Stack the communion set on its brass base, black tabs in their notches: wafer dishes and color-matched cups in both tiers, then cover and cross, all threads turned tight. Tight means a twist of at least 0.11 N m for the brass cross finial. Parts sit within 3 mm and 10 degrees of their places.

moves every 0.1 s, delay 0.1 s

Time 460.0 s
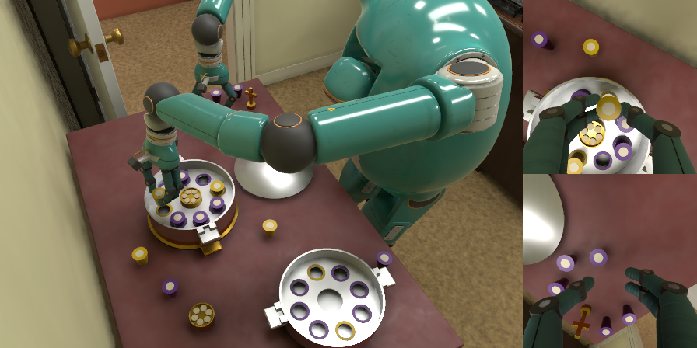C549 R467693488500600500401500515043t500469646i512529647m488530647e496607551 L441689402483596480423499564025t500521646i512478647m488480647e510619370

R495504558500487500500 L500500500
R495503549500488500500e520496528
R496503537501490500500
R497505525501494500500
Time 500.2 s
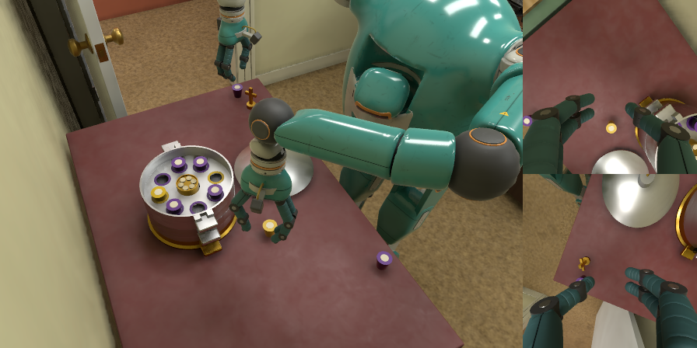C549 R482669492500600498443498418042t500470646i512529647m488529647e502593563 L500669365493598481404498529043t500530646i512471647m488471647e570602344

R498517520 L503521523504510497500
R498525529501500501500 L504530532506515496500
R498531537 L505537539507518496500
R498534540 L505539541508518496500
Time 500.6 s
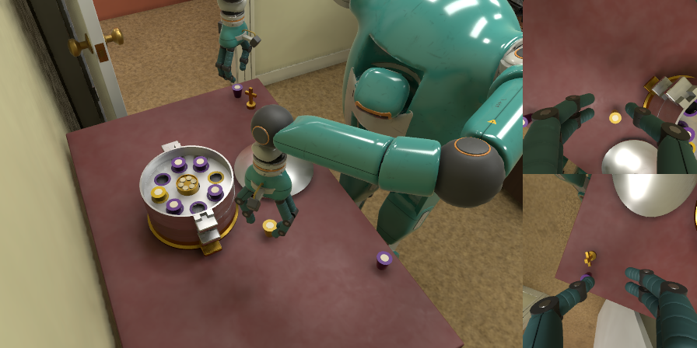C549 R482681505500600499443499418042t500470646i512529647m488529647e508594569 L501683380495600491414500550043t500530646i512471647m488471647e567610346

R497535541501500500500 L505534535507517496500
R497534539 L504527527506514497500
R498530530501500501500 L502522518504509498500
R499524518 L501518510502504499500
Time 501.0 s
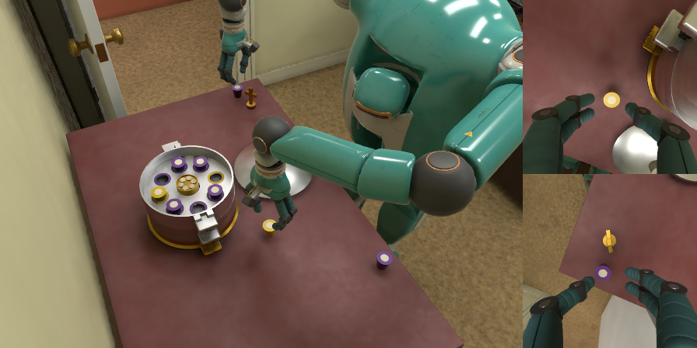C549 R481694519499600500443499418042t500470646i512529647m488529647e514594572 L503694390499600499423500564043t500530646i512471647m488471647e563618349

R500517508 L500515505
R499511503 L501512502
R500506500 L500507501500500500500
R500503499 L500504500
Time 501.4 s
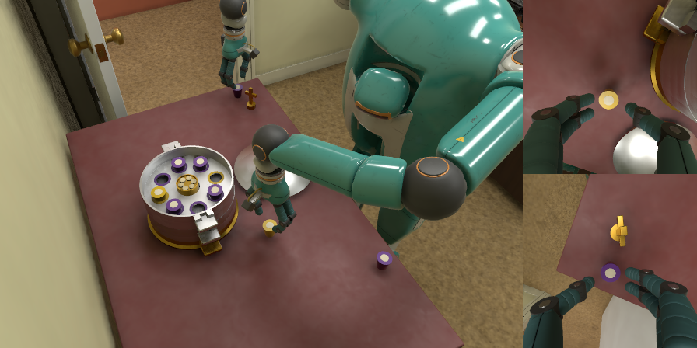C549 R481699521499600500443499418042t500470646i512529647m488529647e512595572 L503699392499600499424500565043t500530646i512471647m488471647e562622350

hold
hold
R500500500
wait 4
L500501500
hold
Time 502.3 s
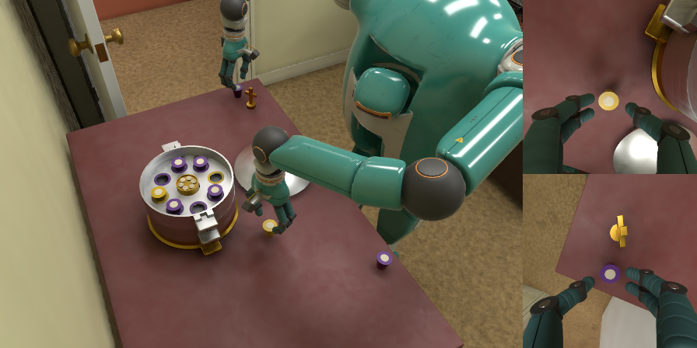C549 R480700521499600500443499418042t500470646i512529647m488529647e512595571 L503700392499600499424500565043t500530646i512471647m488471647e562622350

hold
hold
L500505501
L501511501
L501514501
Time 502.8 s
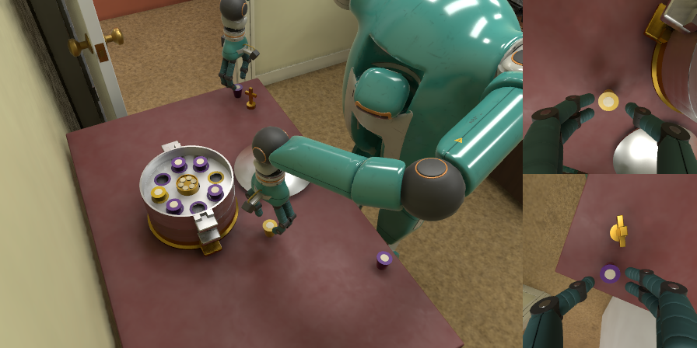C549 R480700521499600500443499418042t500470646i512529647m488529647e512595571 L503702392499600499424500565043t500530646i512471647m488471647e562623350

L500514501t500495500i500504500m500504500
L500511500t500488500i500512500m500512500
L500507500t500487500i500512500m500512500
Lt500498500i500501500m500502500
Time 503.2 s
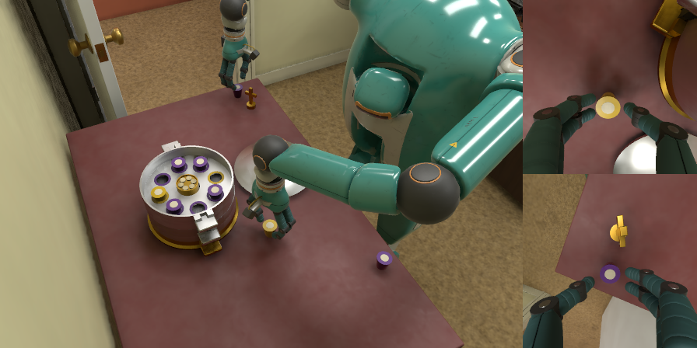C549 R480700521499600500443499418042t500470646i512529647m488529647e512595571 L503706392499600499424500565029t500523646i512477647m488477647e562626351

Lt500497498i500502499m500502499
Lt500497498
L500499500t500494499i500505499m500504499
L500493500
